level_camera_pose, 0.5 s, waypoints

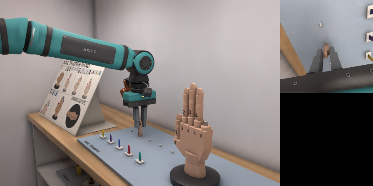R -5 304 966, 0 100 0, -85 0 -53, 17. Camera 363, 0 19 98, 100 2 0
R499576492500600500415500447017

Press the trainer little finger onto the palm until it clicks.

R501569490500600500415500447000
